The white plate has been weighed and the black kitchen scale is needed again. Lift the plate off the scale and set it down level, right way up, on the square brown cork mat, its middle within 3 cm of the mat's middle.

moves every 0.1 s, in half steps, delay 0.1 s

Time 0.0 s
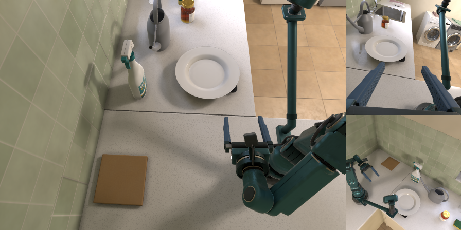C566 R543641310511544589599484496080

hold
R496510507500498492500
R486526517500492477483
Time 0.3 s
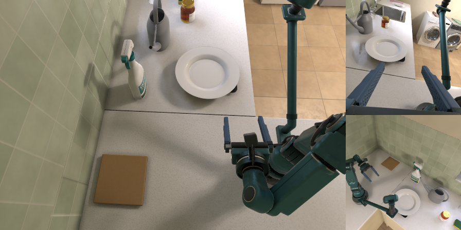C566 R543641311511544589598482496066

R472548535502486459500
R461566552503478442483
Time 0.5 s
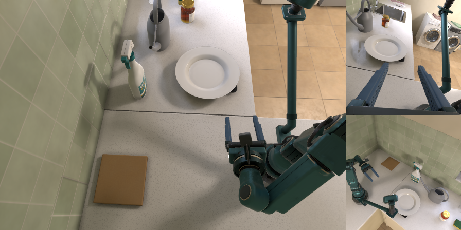C566 R541644313512543590597474499063

R455578563501474432500
R453582570500470428483
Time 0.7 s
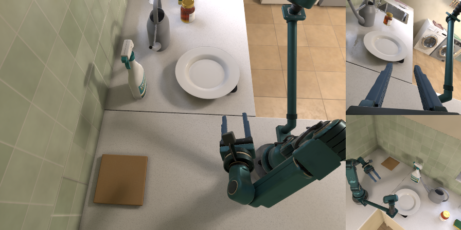C566 R537650318514539591590456505046

R456584573499468426500
R459586573496468426495
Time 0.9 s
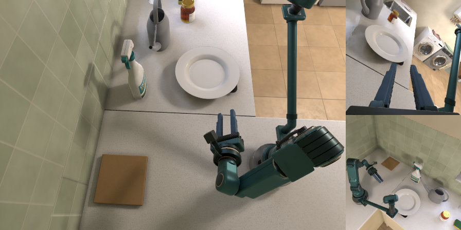C566 R533659326515535592574434513024

R463588571494468425500
R466590571492466425500
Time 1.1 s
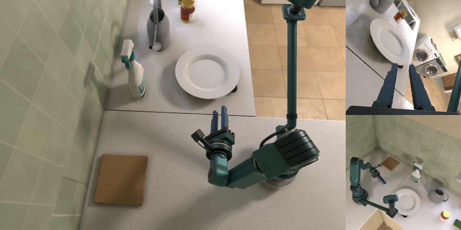C566 R530665330515534593561423518024

R470590570490466426500
R473592570489464428500
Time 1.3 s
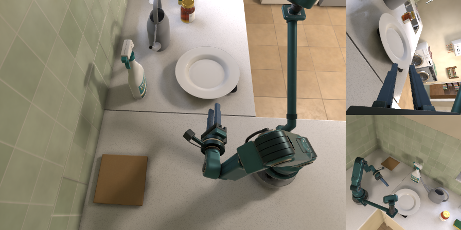C566 R528672336513533593540412525024

R479582562490468438500
R483568549491472450500
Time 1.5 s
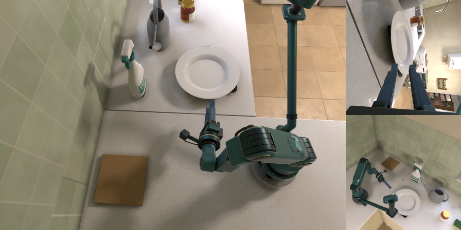C566 R526680342511533594519407531024

R488544531494480467500
hold
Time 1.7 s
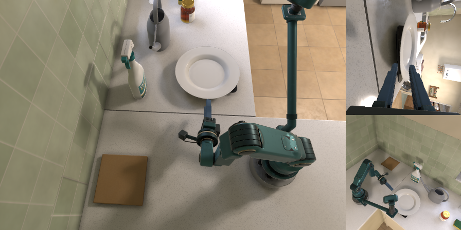C566 R525684345509534594506406533024

R497508506
hold
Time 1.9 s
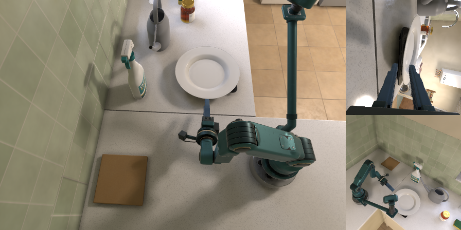C566 R524685346508534594503406534024

hold
hold
R501504513510500499500
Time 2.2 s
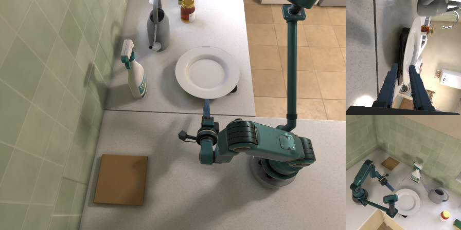C566 R524685346508534594503406534024

R504510527520500498500
R506514538528500498500
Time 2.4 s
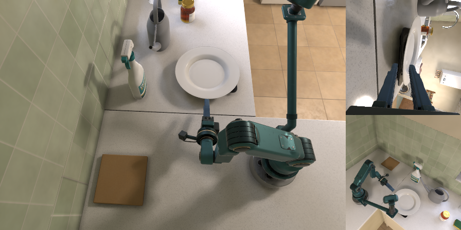C566 R525686347508532594502405532024

R506514541530500499500
R505514548521500499500
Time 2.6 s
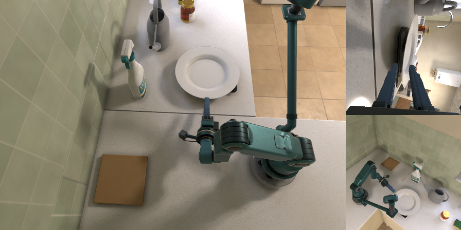C566 R525687351508524597502403523024

R505512554
R505510554
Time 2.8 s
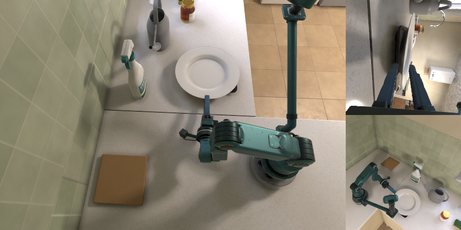C566 R526688355509517598502401517024

R503508547
R504506533
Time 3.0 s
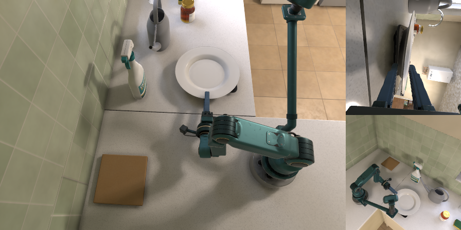C566 R526689359509516598501401516024

R501504521
hold
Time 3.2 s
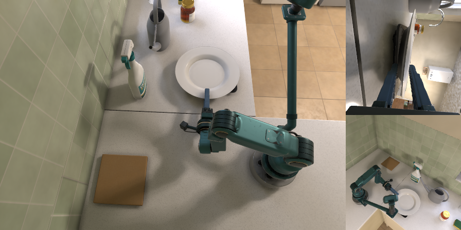C566 R526689362509517598501401517024

hold
hold
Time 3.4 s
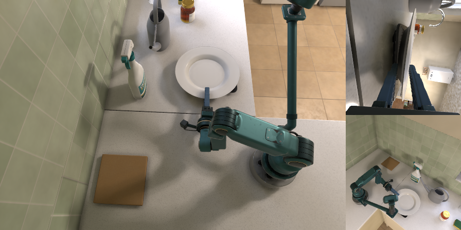C566 R526690363509517598501401517024

R500500500500500500476
hold
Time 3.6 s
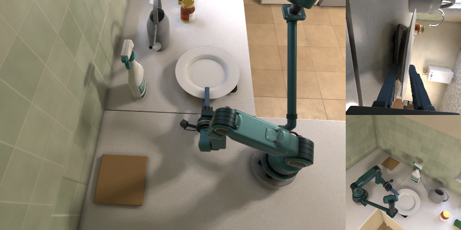C566 R526690363509517598501401517024

hold
hold
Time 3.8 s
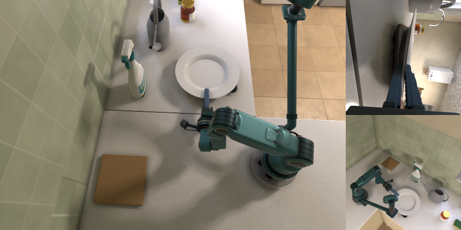C566 R526690363509517598501401517006

hold
hold
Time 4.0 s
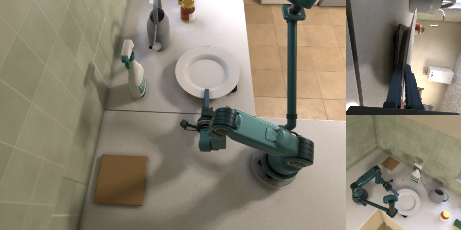C566 R526690363509517598501401517006

hold
R500490500504500499500
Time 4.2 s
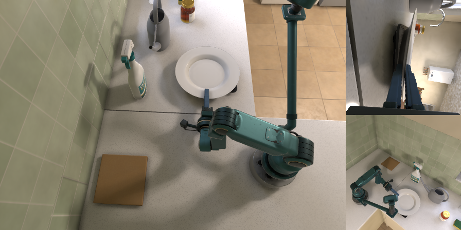C566 R526690363509517598501401517006

R500482500506500500500
R500470500507500499500
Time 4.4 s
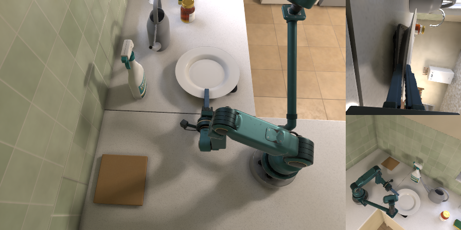C566 R526689363509517598501401517006

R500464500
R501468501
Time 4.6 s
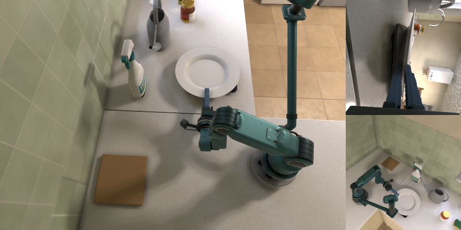C566 R526687363509517598501401517006

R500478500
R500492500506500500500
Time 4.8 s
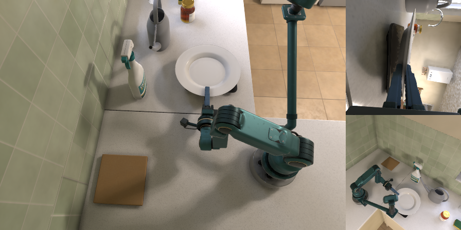C566 R526685363509516598501401516011

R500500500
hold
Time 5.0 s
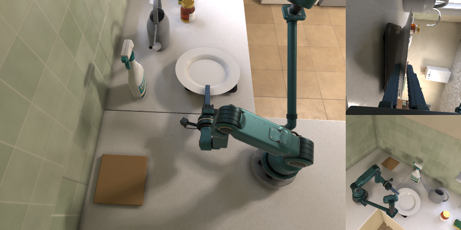C566 R526684363509514599501401514016

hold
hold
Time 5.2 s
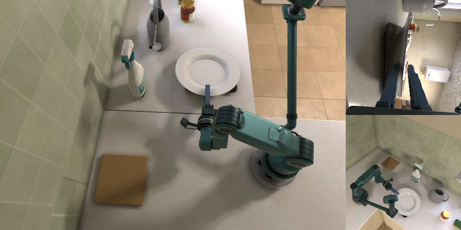C566 R526684363509514599501401514022

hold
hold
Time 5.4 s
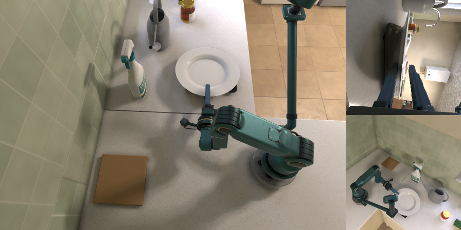C566 R526684363509514599501401514027

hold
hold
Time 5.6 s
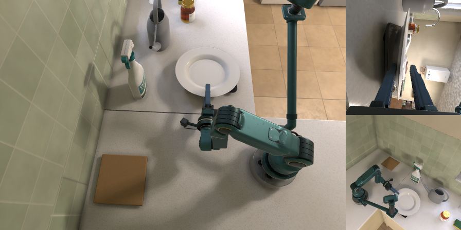C566 R526684363509514599501401514022

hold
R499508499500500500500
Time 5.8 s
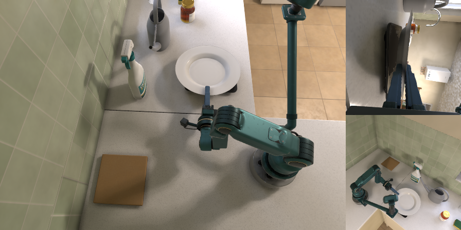C566 R526685363509515599501401515004

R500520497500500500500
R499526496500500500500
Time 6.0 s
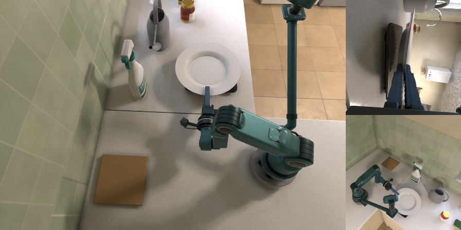C566 R526686363509517598501401517004

R500522497500500500516
R500512497
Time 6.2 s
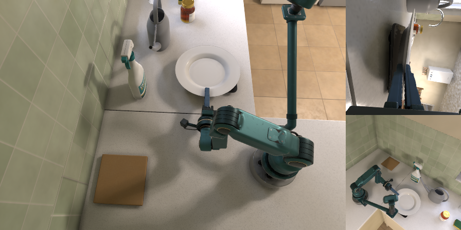C566 R526688362509517598501402517004

hold
hold
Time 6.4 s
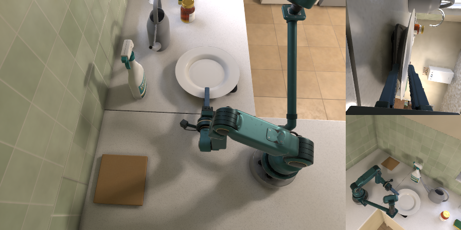C566 R526689362509517598501401517020

hold
R500502506
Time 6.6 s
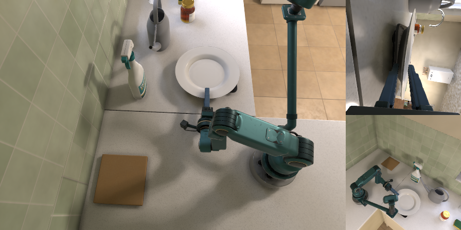C566 R526689362509517598501401517020

R501504510500500500480
R501504510
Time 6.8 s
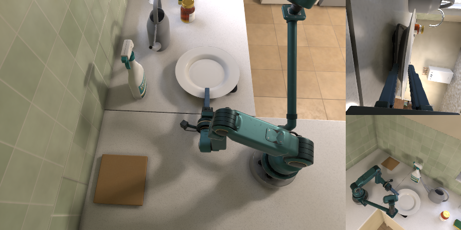C566 R526689363509517598501401517020

hold
hold
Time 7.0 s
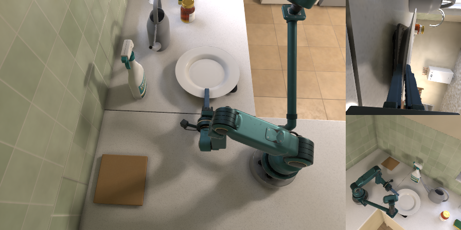C566 R526690363509517598501401517005

hold
hold
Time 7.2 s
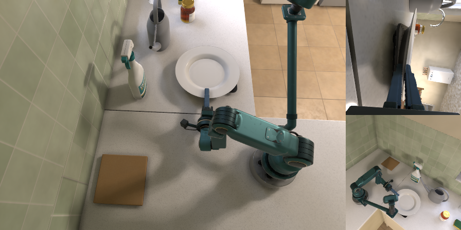C566 R526690363509517598501401517005

R500492500503500500500
R500484500506500500500
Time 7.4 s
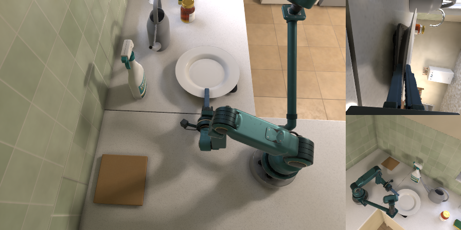C566 R526690363509517598501401517005

R500472500
R499466501506500500500
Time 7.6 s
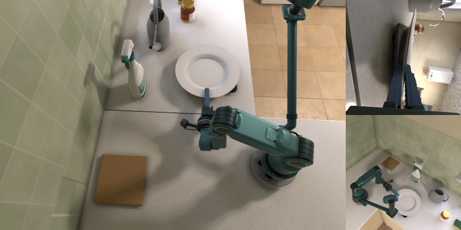C566 R526689363509517598501401517005

R499468501
hold
